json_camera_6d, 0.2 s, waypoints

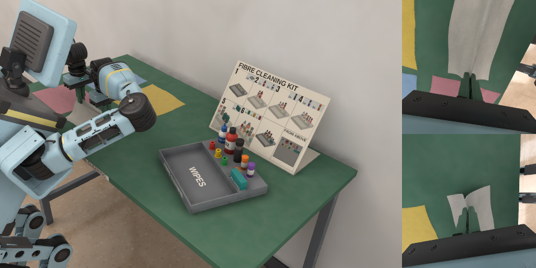R -366 -66 1569, -5 82 56, -70 37 -61, 2. L -497 -142 1669, -5 82 56, -70 37 -61, 2. Base. Camera 920, 6 -83 -56
{"right": {"position": [-0.366, -0.066, 1.569], "rotation": [0.713, 0.424, -0.558, -0.699, 0.375, -0.609], "gripper": 0.002}, "left": {"position": [-0.497, -0.142, 1.669], "rotation": [0.715, 0.426, -0.555, -0.697, 0.372, -0.612], "gripper": 0.002}, "base": [0.000, 0.000, 0.000]}

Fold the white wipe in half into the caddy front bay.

{"right": {"position": [-0.364, -0.088, 1.554], "rotation": [0.714, 0.423, -0.558, -0.699, 0.374, -0.609], "gripper": 0.001}, "left": {"position": [-0.494, -0.164, 1.655], "rotation": [0.715, 0.426, -0.554, -0.697, 0.372, -0.613], "gripper": 0.002}, "base": [0.000, 0.000, 0.000]}
